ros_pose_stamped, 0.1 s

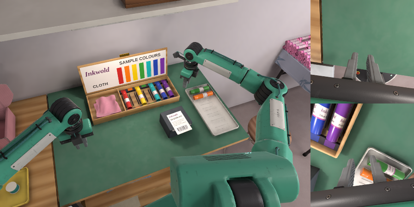R 674 -379 85, 0 0 -100, 55 -83 0, 30. L 503 211 163, -1 0 -100, -8 -100 0, 18. Camera 42 160 913, 54 -31 -78, -44 -90 4
right_pose: {position: {x: 0.6738, y: -0.3786, z: 0.0854}, orientation: {x: -0.958, y: -0.287, z: 0.000, w: 0.002}}
right_gripper: {position: 0.0297}
left_pose: {position: {x: 0.5029, y: 0.2110, z: 0.1625}, orientation: {x: 0.999, y: -0.042, z: -0.003, w: 0.000}}
left_gripper: {position: 0.0182}

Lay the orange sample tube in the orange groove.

right_pose: {position: {x: 0.6537, y: -0.4067, z: 0.0853}, orientation: {x: -0.914, y: -0.405, z: 0.001, w: 0.002}}
left_pose: {position: {x: 0.5029, y: 0.2110, z: 0.1623}, orientation: {x: 0.999, y: -0.042, z: -0.003, w: 0.000}}
